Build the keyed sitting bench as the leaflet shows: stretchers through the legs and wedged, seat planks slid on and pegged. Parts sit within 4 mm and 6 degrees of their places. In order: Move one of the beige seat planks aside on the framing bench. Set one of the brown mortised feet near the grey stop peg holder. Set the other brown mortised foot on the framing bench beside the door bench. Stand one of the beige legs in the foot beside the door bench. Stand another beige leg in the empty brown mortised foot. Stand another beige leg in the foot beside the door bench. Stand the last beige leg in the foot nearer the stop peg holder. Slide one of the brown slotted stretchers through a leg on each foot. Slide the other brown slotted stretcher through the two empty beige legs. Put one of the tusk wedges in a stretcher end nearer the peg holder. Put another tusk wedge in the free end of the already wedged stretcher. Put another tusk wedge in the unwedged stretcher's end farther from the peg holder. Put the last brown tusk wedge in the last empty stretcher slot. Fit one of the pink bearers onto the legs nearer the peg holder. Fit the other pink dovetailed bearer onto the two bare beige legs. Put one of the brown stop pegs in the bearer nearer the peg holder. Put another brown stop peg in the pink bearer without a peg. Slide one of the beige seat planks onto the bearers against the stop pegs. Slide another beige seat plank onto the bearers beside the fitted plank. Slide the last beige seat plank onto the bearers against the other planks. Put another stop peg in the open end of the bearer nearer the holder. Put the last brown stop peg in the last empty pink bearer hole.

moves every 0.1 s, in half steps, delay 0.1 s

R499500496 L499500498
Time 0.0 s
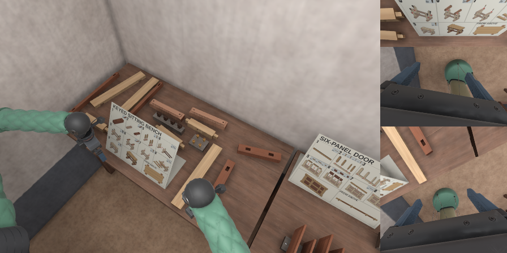C557 R498728299500600500567500426110e549689185 L387742371500600500567500426110e264710383

R499498496 L499498498
R499492498e501494502 L499490496e505490503
R501484498e501484502 L501482496e505480503
R501474496e501474502 L501474496e505470503
R499466496e501468502 L499468498e502464501
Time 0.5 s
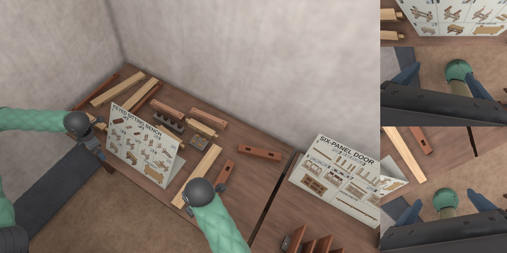C557 R498725299500600500567500426110e549686185 L387739370500600500567500426110e264707383

R499458498e501462502 L499458498e502458501
R499452498e501460502 L499450496e505458503
R501450496e501458502 L501448496e505456505
R499452496e501456502 L499452498e505454503
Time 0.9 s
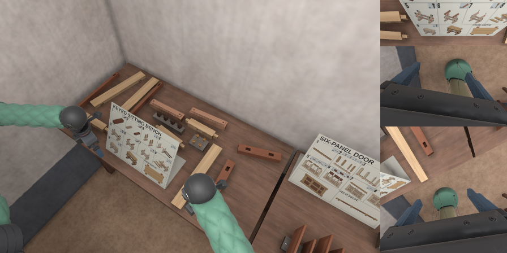C557 R498715299500600500567500426110e549677186 L387730370500600500567500426110e264698383

R499456496e501456502 L499454498e505452503
R499454496e501456502 L499454496e503452503
R501456496e501458502 L499456496e505452503
R501452498e501456502 L501452498e505452503
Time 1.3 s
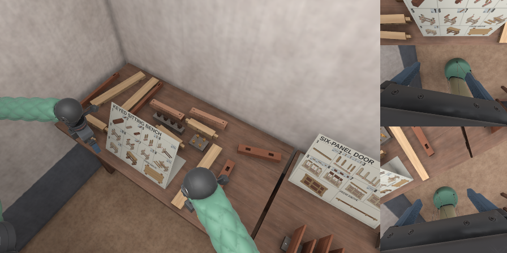C557 R498705299500600500567500426110e549667186 L387720370500600500567500426110e264688383

R499456498e501456502 L501454498e505454503
R499458496e501458502 L499456496e505456503
R499456496e501456502 L499454496e502452501
R501456496e501458502 L499456496e502452501
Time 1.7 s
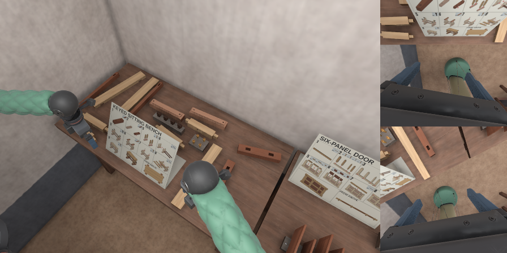C557 R498696299500600500567500426110e548657185 L387710371500600500567500426110e264678383

R501456496e501458502 L499456496e505454503
R499456498e501458502 L499456498e505456503
R499456498e501458502 L501456498e505454503
R499462496e501462502 L501460496e505456503
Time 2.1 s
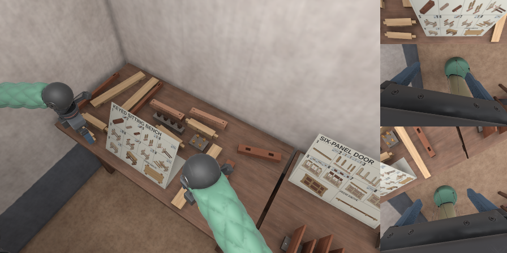C557 R498686299500600500567500426110e548648186 L387701371500600500567500426110e264669383

R501462496e501464502 L499462496e505460503
R501460496e501462502 L499460496e505460503
R499456496e501460502 L499456498e505456503
R499460496e501460502 L501458496e505456503
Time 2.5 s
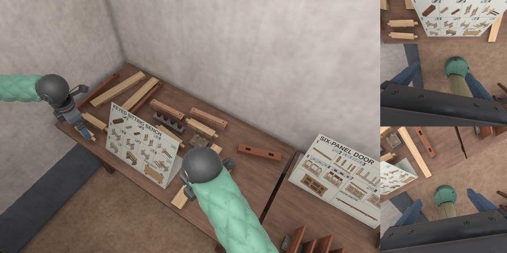C557 R498678299500600500567500426110e548639185 L387692371500600500567500426110e264660383

R499464496e501464502 L501462496e505458503
R501462498e501464502 L499462496e505460503
R499460498e501464502 L499460498e503460503
R499462496e501464502 L499462496e505460503
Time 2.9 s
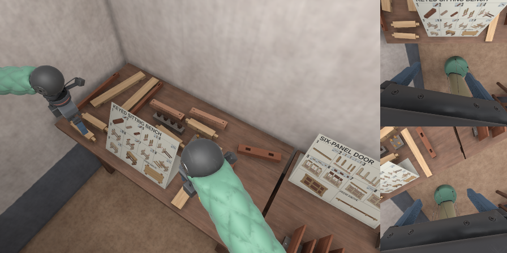C557 R498669299500600500567500426110e548631186 L387684371500600500567500426110e264652383

R499464496e501464502 L499464496e505460503
R501462496e501464502 L499462496e505460503
R501462496e501464502 L501460498e505460503
R499464496e501466502 L501462496e505462503
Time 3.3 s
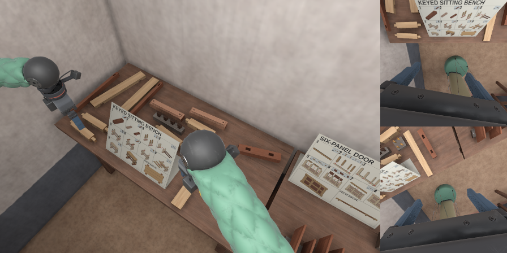C557 R498661299500600500567500426110e548623185 L387676371500600500567500426110e264644383

R499468496e501468502 L499468496e505464503
R499474496e502470501 L499474496e502466501
R501486496e502480501 L499484496e503474503
R501496496
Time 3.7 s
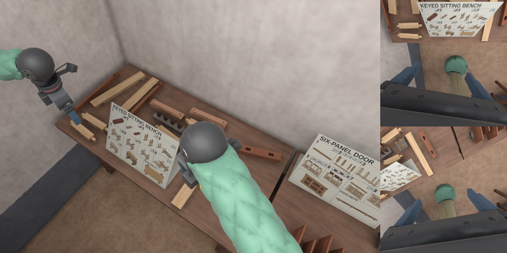C557 R498655299500600500567500426110e549616185 L387670371500600500567500426110e264638383

hold
L501498498
hold
R499498496
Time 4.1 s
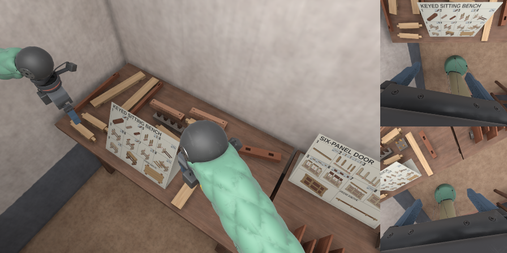C557 R498655299500600500567500426110e549616185 L387669371500600500567500426110e264637383

hold
B502500500
B507499501
B512498501
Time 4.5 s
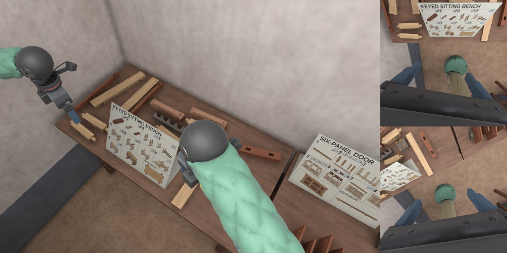C557 R498655300500600500567500426110e550616186 L387669371500600500567500426110e265637384

B516497502
B521496502
B525495503
B529495503
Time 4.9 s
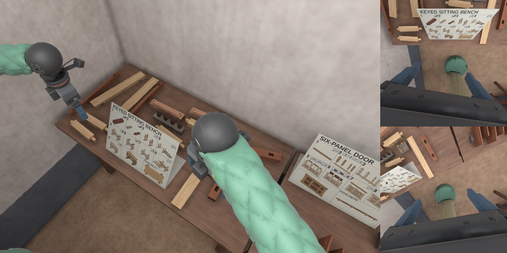C557 R506655305500600500568500426110e557616192 L394669376500600500568500426110e271637388

B531495503
B533494503
B535494504
B536494504
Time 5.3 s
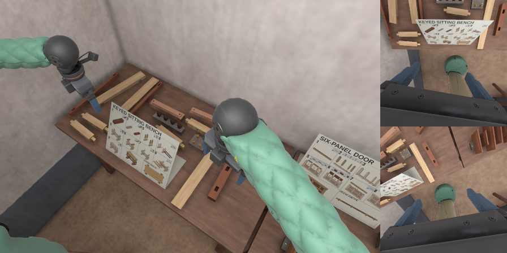C557 R516655314500600500569500427110e569616201 L404669384500600500568500427110e281637394

B538493504
B537493503
B536494503
B535494503
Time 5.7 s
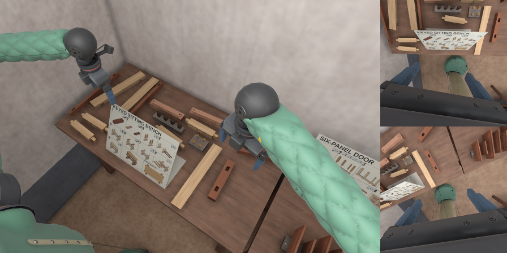C557 R529655324500600500569500428110e583616212 L416669393500600500569500428110e293637402

B532494504
B529495503
B525496502
B522496502
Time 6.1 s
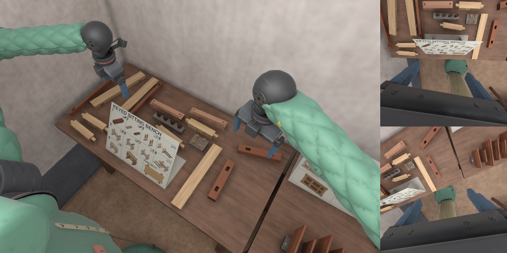C557 R538655333500600500570500428110e593616221 L425669400500600500570500428110e302637408

B517497502
B512498502
B507499501
hold
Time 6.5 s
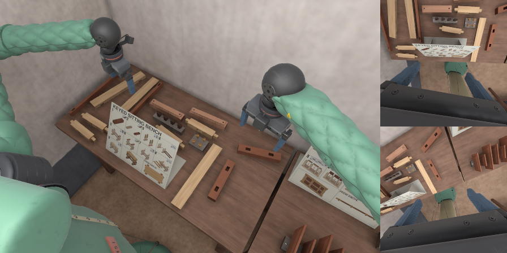C557 R543655337500600500570500429110e598616225 L429669403500600500570500429110e305637411

hold
hold
hold
hold
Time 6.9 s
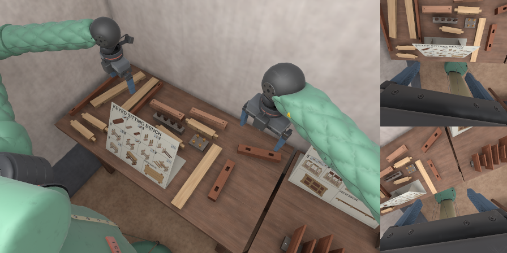C557 R542655336500600500570500429110e598616225 L429669403500600500570500429110e305637411

E488504
E465513
E439522
E428526
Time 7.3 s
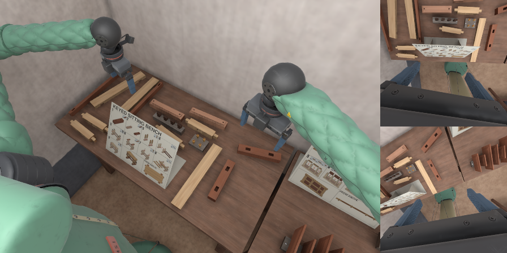C557 R542655337500600500570500429110e598616225 L429669403500600500570500429110e305637411

E439522
hold
hold
R500500496
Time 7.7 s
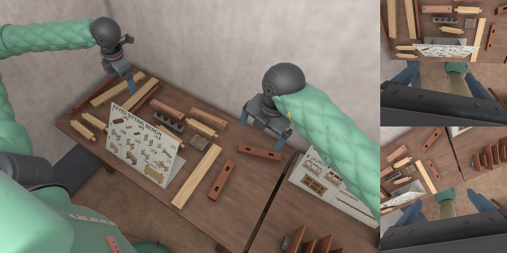C557 R542655337500600500570500429110e598616225 L429669403500600500570500429110e305637411

hold
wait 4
R496502498501502502500
R490504499501504506500
R483506499502508511500e501506502
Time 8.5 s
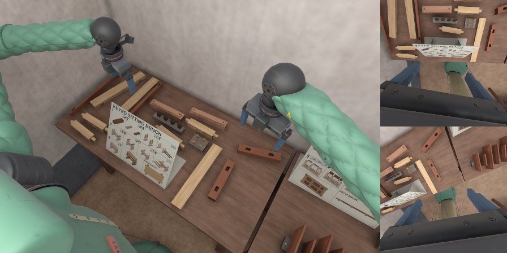C557 R541655337498600500569501428110e598617225 L429669403500600500570500429110e305637411

R477508500503510517500e501504497
R470508505504514521500e502508499
R464508506503518527500e503514501
R456508509500522531500e504516500
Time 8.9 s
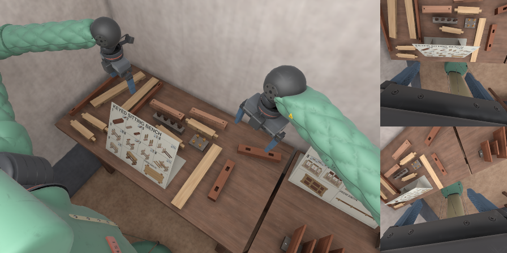C557 R535657338483599503560513421110e598618224 L429669403500600500570500429110e305637411

R451504509501526535500e503516498
R446500512499530540500e504518495
R444494516497536544500e506522494
R442488520495540548500e505524497
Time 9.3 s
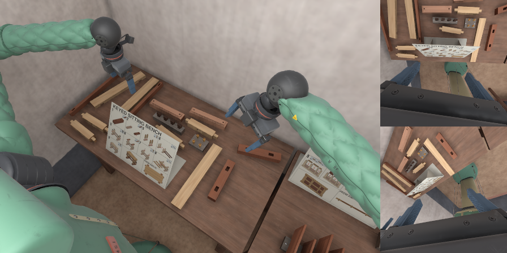C557 R524657342458590509536526410110e599621223 L429669403500600500570500429110e305637411

R444480523491544553500e505520492
R446472527488548560500e504520491
R452464532483550563500e505524492
R462456538478554566500e505528492
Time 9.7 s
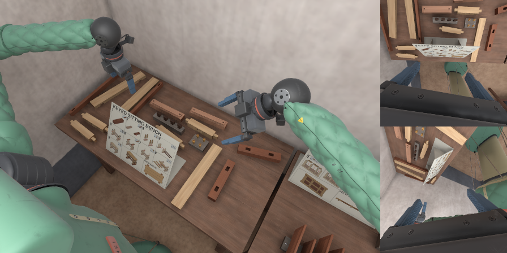C557 R513651349430568521493523403110e600625221 L429669403500600500570500429110e305637411

R476452545472556569500e505530492
R488450552467558575500e505530492
R501450558462558578500e504528495
R514456564455558580500e505532497
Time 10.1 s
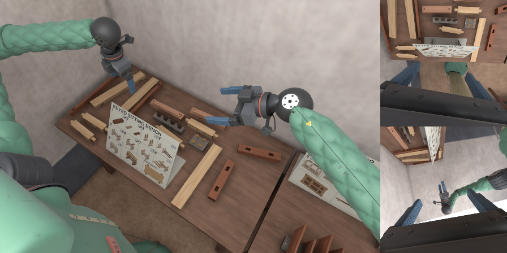C557 R510641360416533542451484414110e601630219 L429669403500600500570500429110e305637411

R528468567449556581500e504530502
R537482574443558585500e503524505
R543500577439556588500e501520513
R548520576436554590500
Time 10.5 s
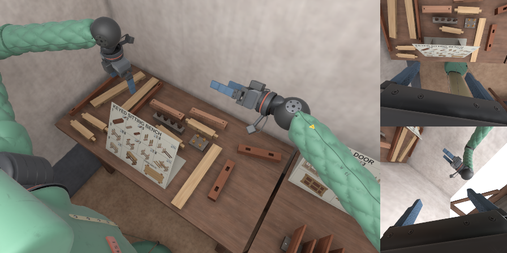C557 R517636376427507568452425455110e601634220 L429669403500600500570500429110e305637411

R551544574431554590500
R552568569429552589500
R550590558429552587500
R549608547429554582500
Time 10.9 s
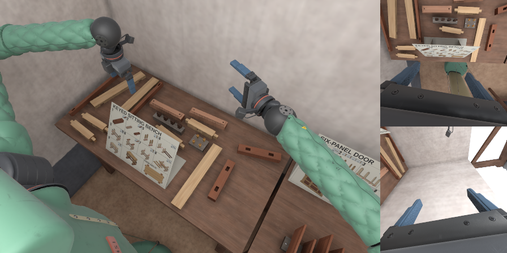C557 R529650391454507589507401512110e601637226 L429669403500600500570500429110e305637411

R546622532429556580500
R543634516430558577500e497508533
R537644496431560574500e495504534
R529644479433560566500e496500531
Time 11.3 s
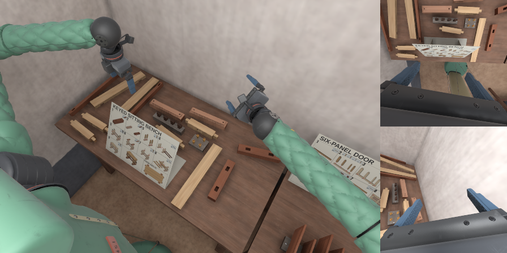C557 R538677396481535592568438538110e600638232 L429669403500600500570500429110e305637411

R523644462436560559500e494502532
R516640450436560552500e493502535
R508630438439560545500e494500532
R502622428440558540500e495502529
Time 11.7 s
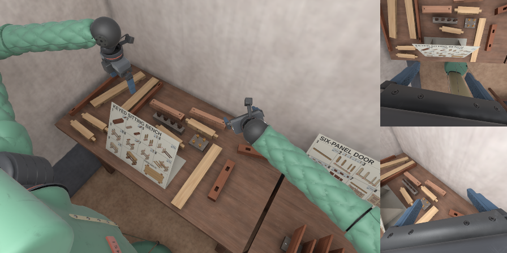C557 R542706386496569572597486518110e600639238 L429669403500600500570500429110e305637411

R497606419443554533500e493502530
R494590419448550526500e496500524
R491578418452548521500e494502525
R490568419454544517500e494504525
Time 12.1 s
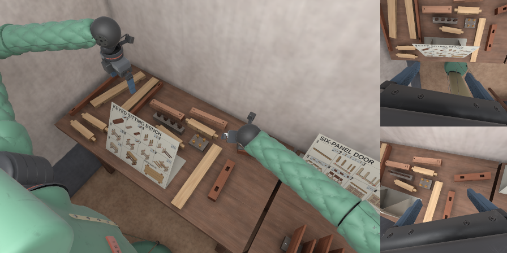C557 R541725372501589545599507485110e599640241 L429669403500600500570500429110e305637411

R487554423458538512500e495504522
R487542430463532509500e496504519
R489536436467530507500e496506517
R490524447472524504500e496500517
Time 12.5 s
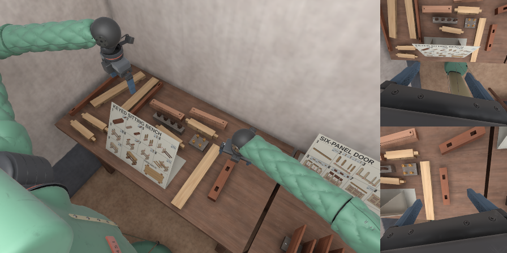C557 R538737355501599514588506454110e598641245 L429669403500600500570500429110e305637411

R491520456478518502500
R492512465482514502500
R496508474488510500500
R498504485496506500500
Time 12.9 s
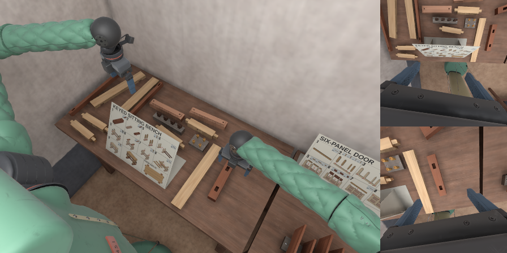C557 R536740348500600501583500444110e598641247 L429669403500600500570500429110e305637411

R499502491498502501500
hold
hold
hold
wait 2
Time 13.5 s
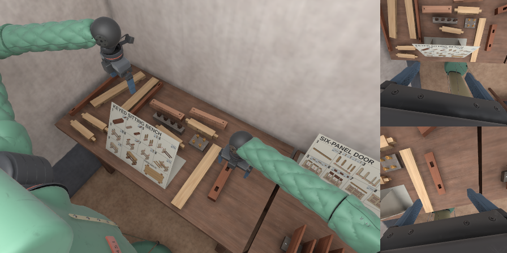C557 R536740347500600500582500443110e598641247 L429669403500600500570500429110e305637411

R500500496
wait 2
R499504498500500500468 L500502500
R489516502497500502500 L505508516502500499500
R476532508493500504500 L512518535503500498500
R463556516490500506500 L521534560504500495500
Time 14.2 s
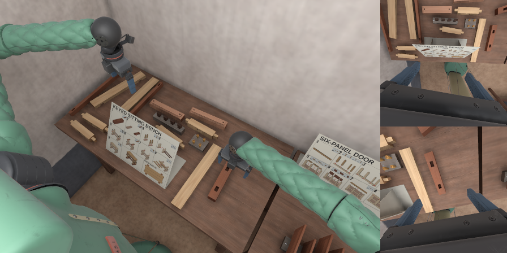C557 R534742348499600498582500443097e597643250 L429670406500600500570500429110e306637411

R451574524486500508500e476552571 L525548578506500494500
R444582528486500508500e472554576 L525560586506500494500
R443584529489500509500e468558574 L525566586507500496500
R440586525489500509500 L526568583507500496500
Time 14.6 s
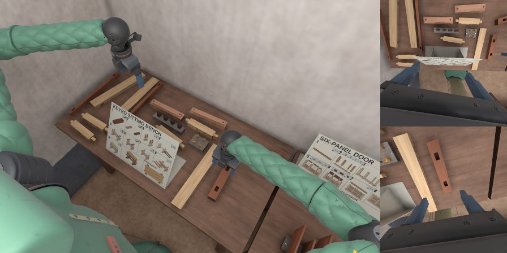C557 R524757354493599489582500443078e591655265 L435681423504600503570500429110e308640413

R442588527488500507500 L528572582507500496500
R441586527490500506500 L526572583506500494500
R444582528491500508500e455568561 L525570581506500494500
R449576525493500507500e457562555 L522566573506500494500e530500521
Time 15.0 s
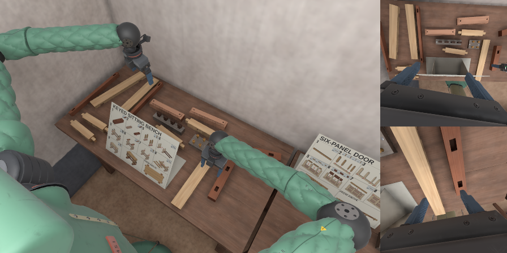C557 R512776360487597481582500443078e583669279 L441696441507600506570500429110e313641416

R456566520493500504500e457558548 L521558564
R466550514495500503500e466546536 L516544549505500497500
R477532512498500504500e475530525 L511530533
R487520506499500503500 L507516519
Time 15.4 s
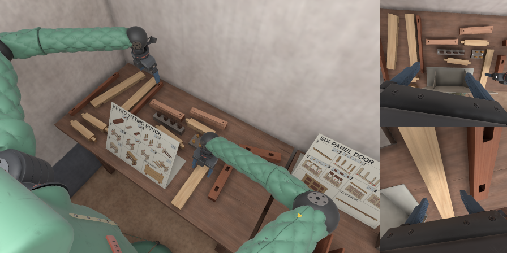C557 R504788365484596475582499443078e576678287 L444708454509599509570500429110e318641419

R491512501 L505510511
R497506499500500500500
R499502498 L502502499502500499500
hold
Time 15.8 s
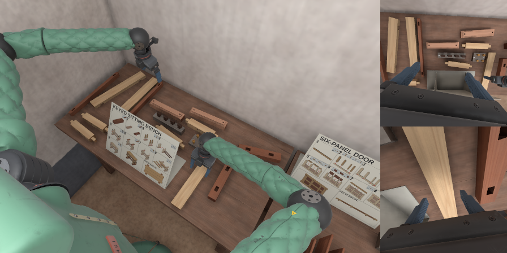C557 R502791366483595475582500443078e575680288 L445710457510599510570500429110e319642419

hold
L500498496
R499500498
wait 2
L500498496
L500498493
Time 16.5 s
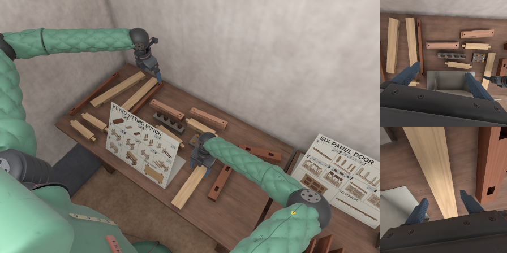C557 R502791366483595475582500443078e575680288 L445710456510599510570500429110e319642419

hold
hold
hold
R500518496
R499536494
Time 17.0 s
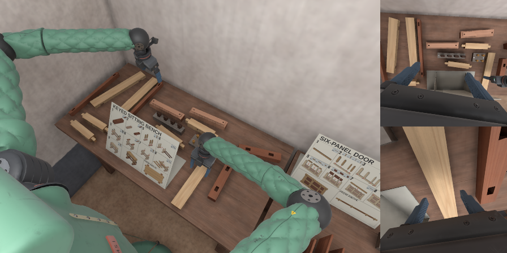C557 R502791366483595475582500443078e575681288 L445710456510599510570500429110e319642419

R496544490
R497538495500500500500
R497528495
R497518495
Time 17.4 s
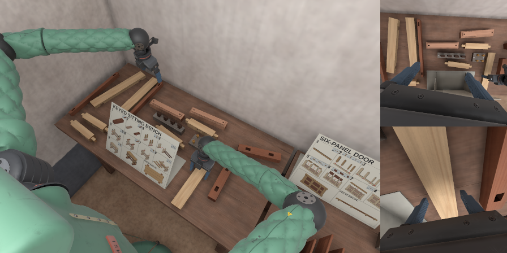C557 R501799365483595474582500443078e573686288 L445710456510599510570500429110e319642419

R500508496
R501504497
R502500499500500500460
R501500497500500500460
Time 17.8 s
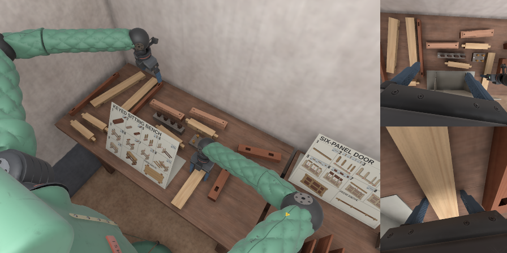C557 R501801365483595475582500443078e573687288 L445710456510599510570500429110e319642419

R501500497500500500460
hold
R499500498500500500460
R499500498500500500490
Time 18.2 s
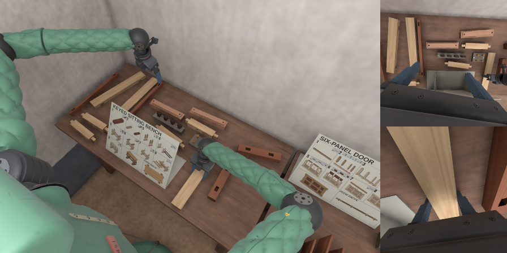C557 R501801365482595474582500443058e573687288 L445710456510599510570500429110e319642419

R499500498500500500490
R501500497500500500490
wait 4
R499482498e500486507
R500460496500502500500e508472502
R501440487502508499500e520464487
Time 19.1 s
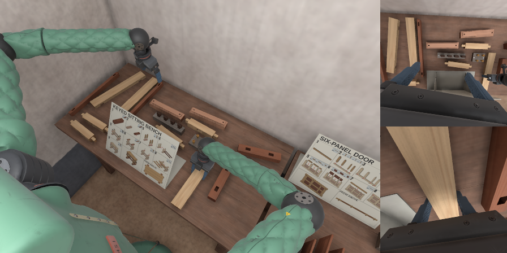C557 R501797365482595474582500443058e574684288 L446710456510599510570500429110e319642419

R506432475500514500500e530466472
R511434460500524500500e539466457
R511446450500532500500e542470446
R514454447500536500500e542474439
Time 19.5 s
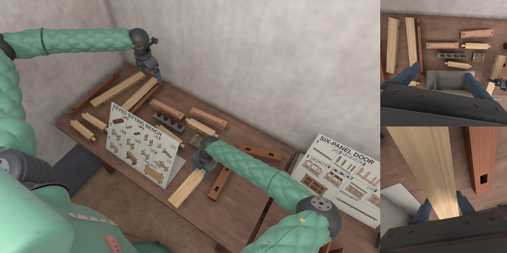C557 R503784357479595478571500430058e582676279 L446710456510599510570500429110e319642419

R515456446499536503500e540478435
R513460442499536503500e539480431
R514460444500536500500e536476433
R514464447500536500500
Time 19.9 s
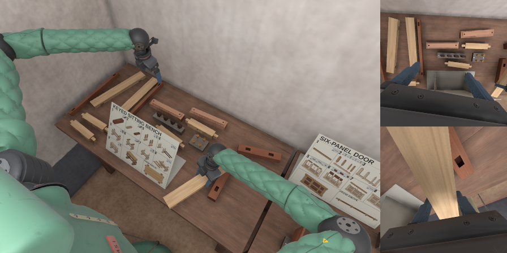C557 R506775346474595485550500413058e590671264 L445710456510599510570500429110e318642419

R515468446500536500500
R514478447500536500500
R513486449498536501500
R513498449498536501500
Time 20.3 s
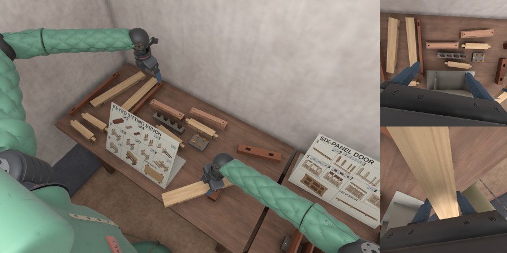C557 R508771336470595492525500403058e596668249 L445710456510599510570500429110e319642419

R514510451500536500500e516502438
R512526455500536500500
R511540458500536500500
R511560460500536500500
